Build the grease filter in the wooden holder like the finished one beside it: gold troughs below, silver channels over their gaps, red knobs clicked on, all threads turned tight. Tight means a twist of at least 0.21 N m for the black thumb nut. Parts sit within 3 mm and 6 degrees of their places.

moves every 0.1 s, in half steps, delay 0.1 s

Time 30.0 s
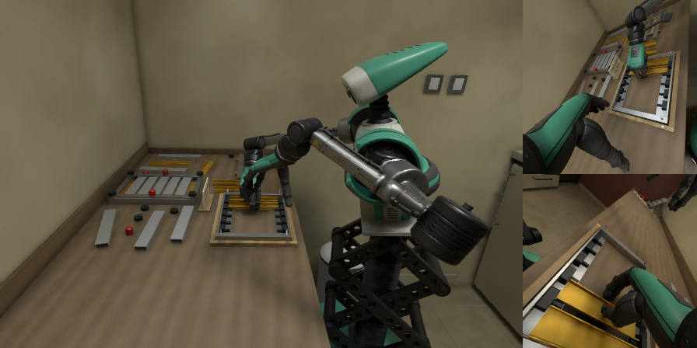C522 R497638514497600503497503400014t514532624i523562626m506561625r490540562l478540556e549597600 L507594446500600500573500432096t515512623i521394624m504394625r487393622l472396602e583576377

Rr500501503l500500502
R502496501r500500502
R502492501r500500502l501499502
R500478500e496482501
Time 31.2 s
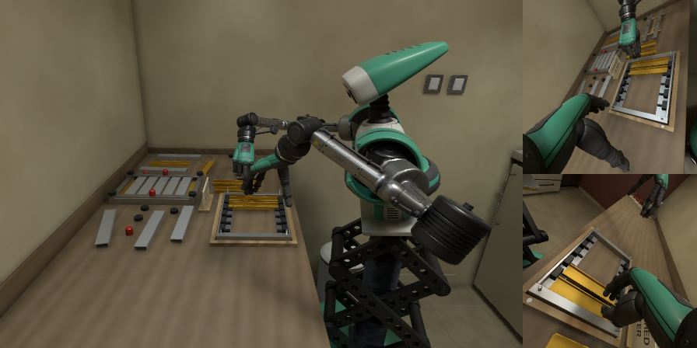C522 R488621536498600502499502400015t515532624i523561626m506562625r490541566l479539560e552589606 L507594446500600500573500432096t515512623i521394624m504394625r487393622l472396602e583576377

R449506622499496497500e507490511
R453514611e501494503
R462524593498498499500e497500497
R473524567
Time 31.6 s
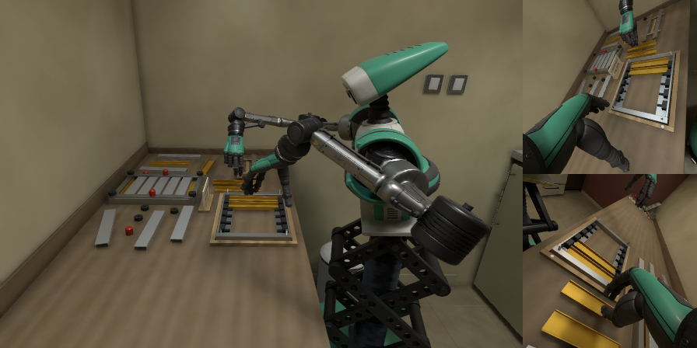C522 R478623559500600500501500400015t515532624i523561626m506562625r490541566l479539560e553588607 L507594446500600500574500432096t515512623i521394624m504394625r487393622l472396602e583576377

R485520537
R493512514
R497506503
R499502502
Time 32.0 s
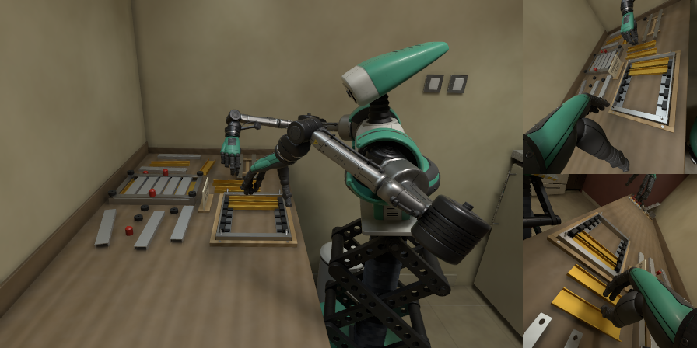C522 R476627565500600499501499400015t515532624i523561626m506562625r490541566l479539560e553588606 L507594446500600500573500432096t515512623i521394624m504394625r487393622l472396602e583576377

hold
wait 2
R500508500
R500520500
R501534503501498498500
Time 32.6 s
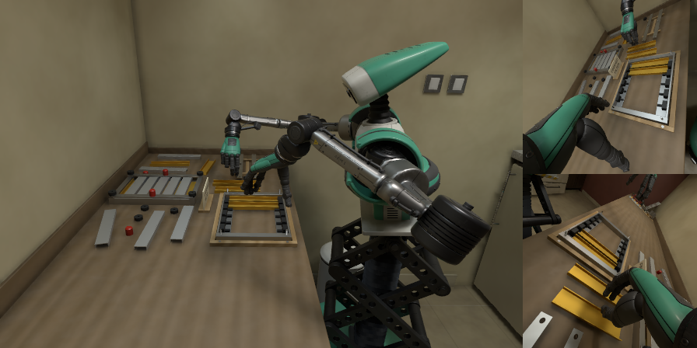C522 R476628565500600500501500400015t515532624i523561626m506562625r490541566l479539560e553589606 L507594446500600500573500432096t515512623i521394624m504394625r487393622l472396602e583576377

R501542503
R501546503
R499540502
R499526502
